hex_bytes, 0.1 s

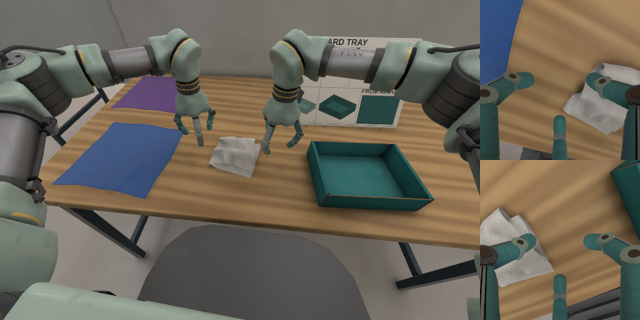R 106 391 412, 0 100 1, 36 0 -93, 66, tips 0 -41 147, 35 20 146, -36 21 147. L -133 405 467, 0 100 0, 68 0 73, 71, tips 0 44 146, 38 -22 147, -38 -22 147. Base. Head 9 49. Camera 1278, 0 75 66, 100 0 0

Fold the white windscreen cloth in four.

80080080080080080088C8008008008008008008008008008078037FA8008008007EF800800800800800800800800800800800800800800
